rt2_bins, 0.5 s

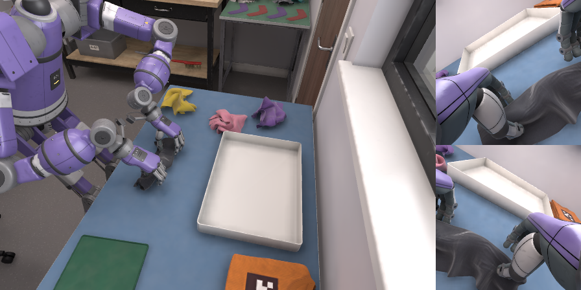R 463 -178 45, 3 11 -99, 100 -1 3, 35, tips 16 21 124, 21 71 127, 3 72 127, -12 74 122. L 465 -30 19, 3 -11 -99, -100 0 -3, 38, tips 19 -13 125, 22 -67 126, 4 -65 126, -13 -62 121. Base. Camera 790 -712 762, -15 71 -69, 97 24 3

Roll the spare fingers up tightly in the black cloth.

0 128 128 128 128 128 128 107 128 128 128 128 131 128 129 129 128 128 130 127 128 128 128 128 128 128 193 128 128 128 128 128 128 128 128 128 128 128 128 128 128 128
